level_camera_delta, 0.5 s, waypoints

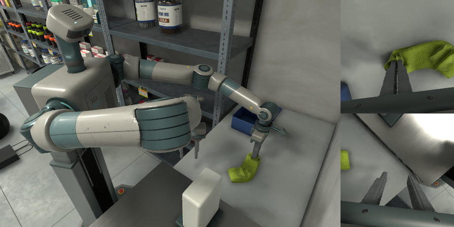R 48 672 618, 0 100 0, -100 0 8, 50. L 382 782 706, -2 100 -2, -63 -3 -77, 4. Base. Camera 819, -3 59 81, 100 5 0

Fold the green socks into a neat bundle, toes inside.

R499500500500500500500 L442444453502523497502 B500500500
